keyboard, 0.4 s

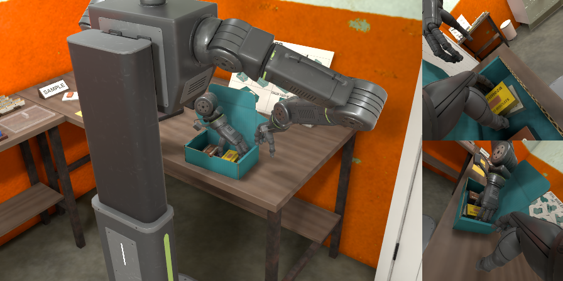R 145 759 1218, -2 100 0, -43 -1 90, 68, tips 13 -1 104, 18 80 105, 3 79 105, -11 80 102, -23 79 90. L 40 843 1298, 0 100 0, -87 0 50, 64, tips 12 -1 105, 18 -77 105, 4 -77 105, -11 -78 102, -23 -77 91. Base. Camera 879, -2 51 86, 100 3 0

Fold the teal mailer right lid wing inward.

R> d11 r5 w2 i2 e10 j11 x7 thumb 0 3 0 index 0 -3 0 middle 0 -1 0 little 0 -1 1 L> r16
